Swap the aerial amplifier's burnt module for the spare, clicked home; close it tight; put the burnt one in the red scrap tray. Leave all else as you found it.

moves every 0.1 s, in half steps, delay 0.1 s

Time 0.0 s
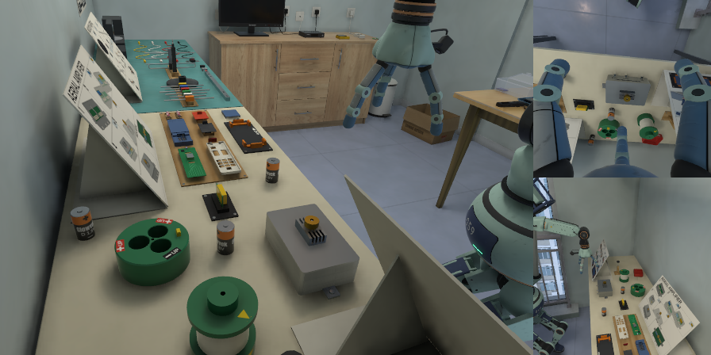C530 R557553397501600500493500400142t500418647i571541647m429541647e637476426

hold
B503502500
B511507500
B521515500
B531522500
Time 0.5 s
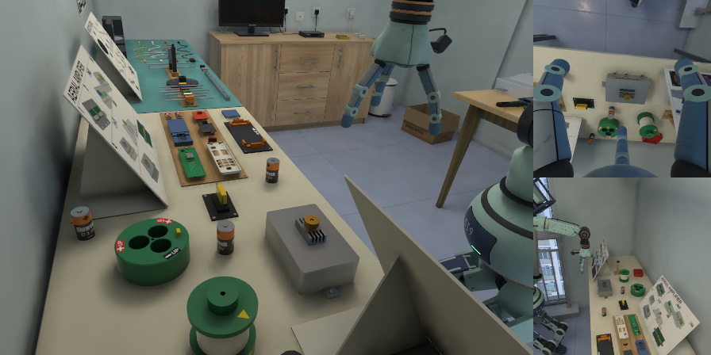C530 R553553394500600500493500400142t500418647i571541647m429541647e633476423

B539527501
B544530501
B546532501
B546532500
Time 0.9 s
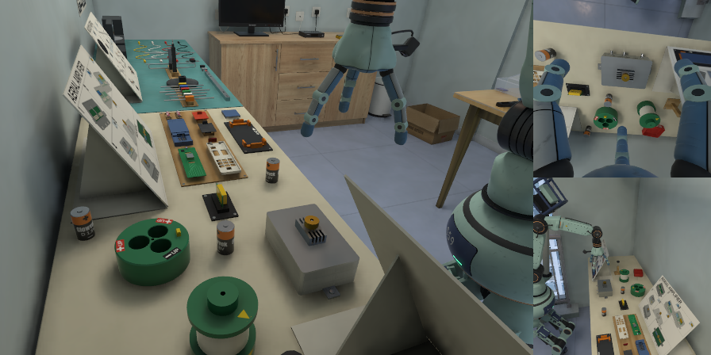C530 R533553382501600500493500400142t500418647i571541647m429541647e613476412

B544531500
B539527501
B532522501
B522515500
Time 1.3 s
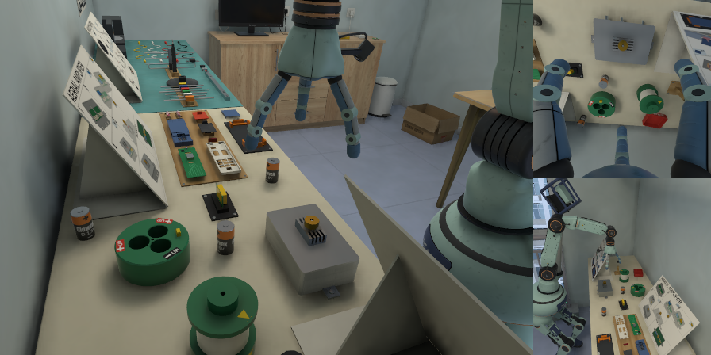C530 R514553371501600500494501400142t500418647i571541647m429541647e595476401

B512508500
hold
hold
hold
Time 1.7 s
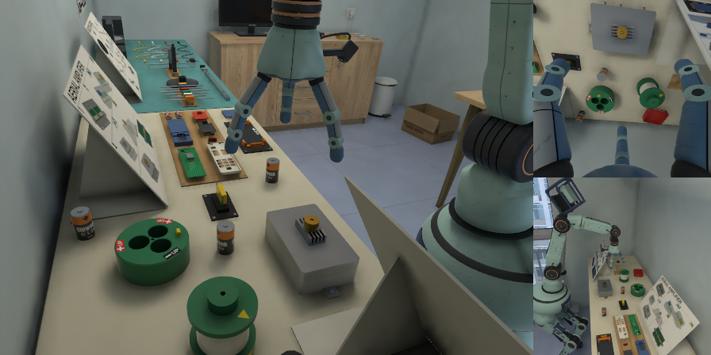C530 R512553369501600500494500400142t500418647i571541647m429541647e591476399

hold
hold
hold
hold
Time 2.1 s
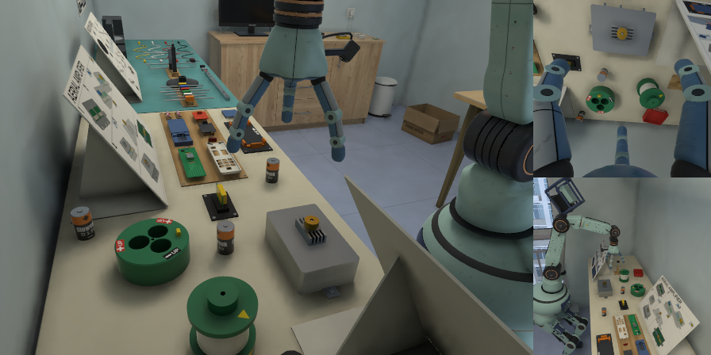C530 R512553369501600500494500400142t500418647i571541647m429541647e592476399

R510514506500534500500t500511500i491495500m509495500
R521526509500570500500t500512500i490494500m510494500
R524528510500588500500t500511500i490495500m510495500
R522526511500596500500t500507499i491495499m509495499
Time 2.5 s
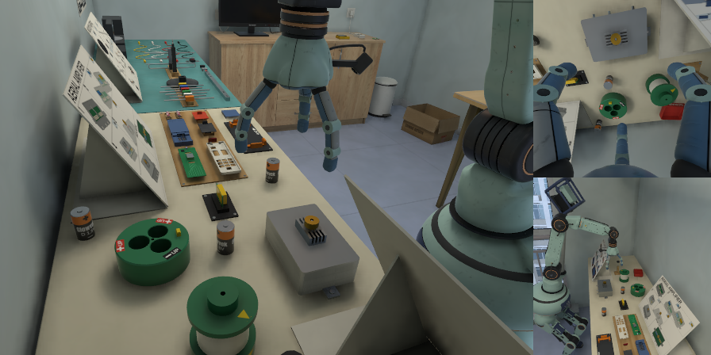C530 R515558371501600500452501412125t500430647i561535647m439535647e594475400

R519526510500598500500t500506500i491495500m509495500
R518524509500598500500t500505500i491494500m509494500
R518522509500600500500t500506500i490494500m510494500
R516522509500600500500t500507500i490494500m510494500
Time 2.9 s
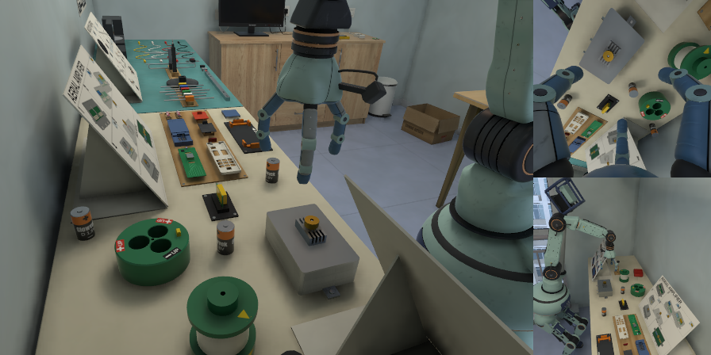C530 R519563373500600501405501469104t500437647i551529647m449529647e597474401

R515522508500598500500t500508500i490494500m510494500
R514520506500600500500t500508500i490494500m510494500
R514520506500600500500t500508500i490494500m510494500
R513522507498600501500t500508500i490494500m510494500
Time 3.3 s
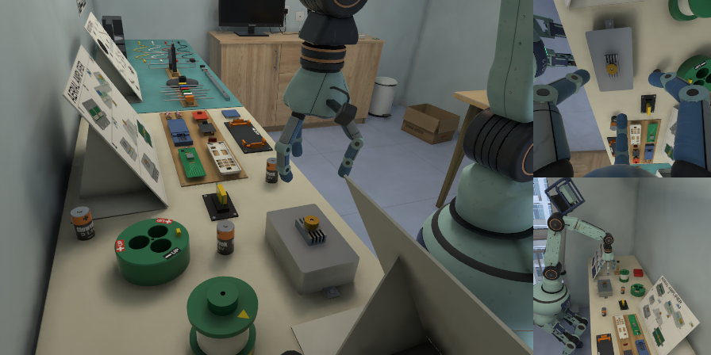C530 R523568375501600501410500543080t500446647i539522647m461522647e598474402

R513524507498598501500t500508500i489494500m511494500
R512524505500598500500t500511500i489494500m511494500
R512524505500600500500t500512500i489494500m511494500
R510524506500600500500t500512500i495497500m505497500
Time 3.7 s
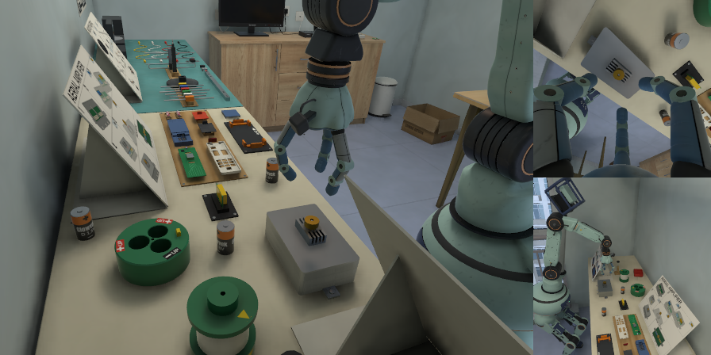C530 R525573376500600500465500594053t500458647i527515647m473515647e599473402

R510526506500598500500t500512500i495497500m505497500
R509530504500600500500t500513500
R508534502500600500500t500504498i492496497m508496497
R505536502500598500500t500516493i477487488m523487488
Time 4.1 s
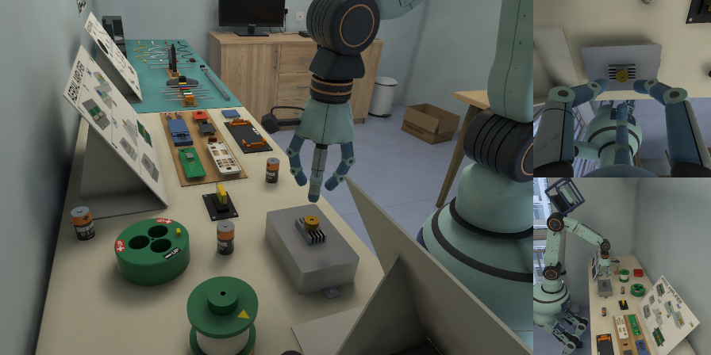C530 R527580377501600500538500592036t500472647i521512647m479512647e598474402

R503536501498588501500t500505499i494497498m506497498
R503532501498572501500t500514496i488493494m512493494
R501520502500542500500t500496504i513507506m487507506
Rt500495503
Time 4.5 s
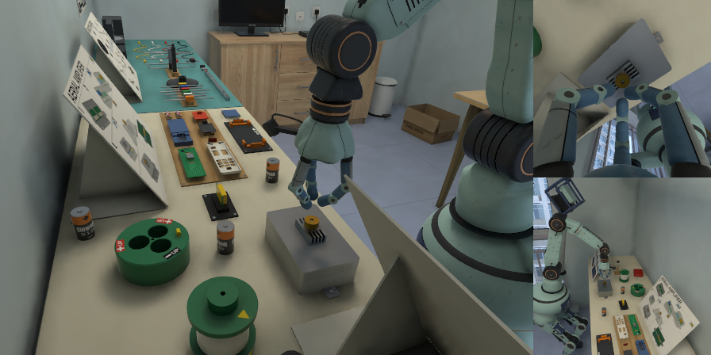C530 R528586377500600500578500562010t500482643i509505641m491505641e596474401

hold
hold
R502516499
R502532499
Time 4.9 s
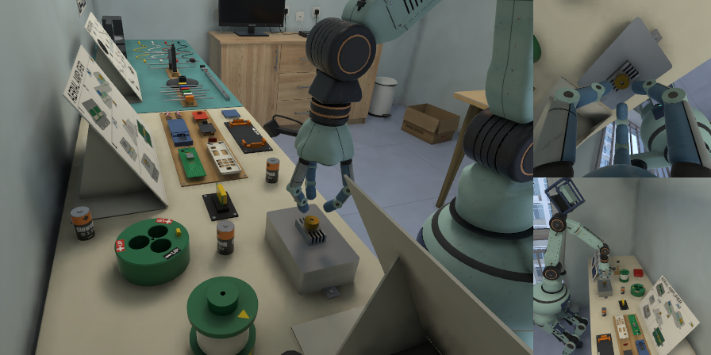C530 R528588377500600500580500560033t500475647i521512646m479512646e595475401

R500536500
R500534500
R502528499
R500522500
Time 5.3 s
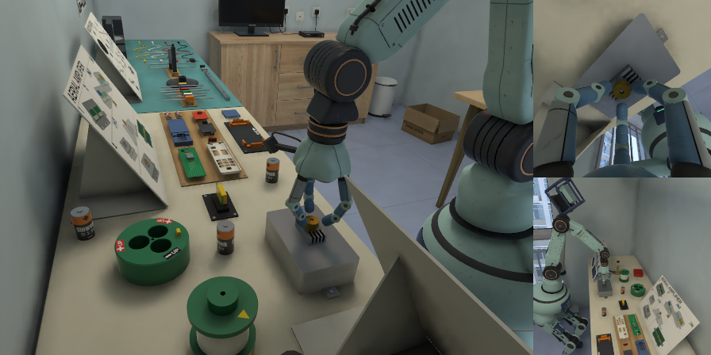C530 R528594377500600500580500561033t500475647i521512646m479512646e591476400

hold
hold
hold
hold
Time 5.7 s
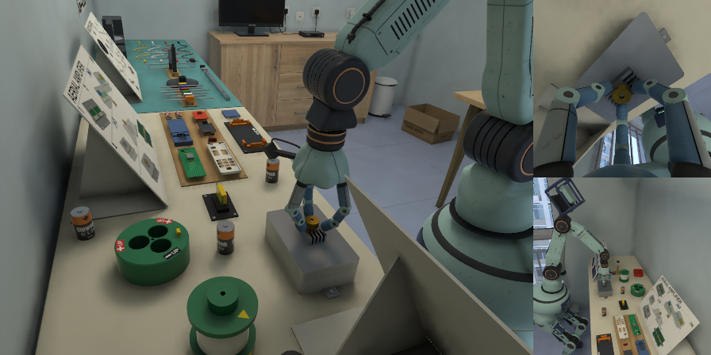C530 R528596377500600500580500561033t500475647i521512646m479512646e589476399

Rt500505500i496498500m504498500
R500502500500496500500
R500502500501494502500t500505500i496498500m504498500
R500500500501488502500t500505500i496498500m504498500
R500498500500468500500t500501500i496498500m504498500
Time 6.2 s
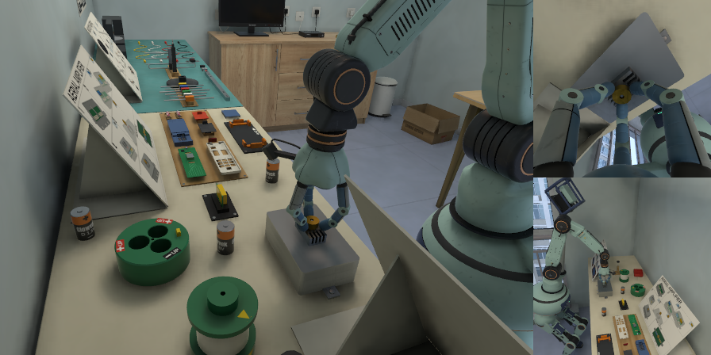C530 R528597377500600500578500563025t500480647i518510647m482510647e590476399

R500500500500444500500t500501500i499500500m501500500
R500500500500418500500t500509496i490493495m510494495
R500500500500400500500t500517491i482487488m518489488
R500500500500392500500t500518491i481486487m519489488
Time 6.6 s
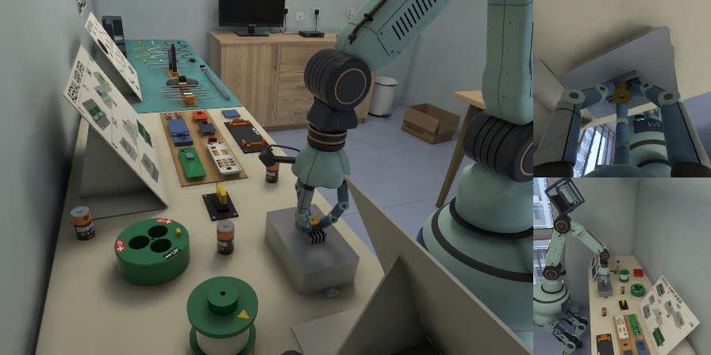C530 R528597377500600500538500593022t500481647i516511647m484509646e589476399

R500498500500392500500t500519490i480484486m521488487
R500498500501390502500t500520489i478483484m522486485
R502498499501390502500t500521488i477482483m523486484
R502498499502390499500
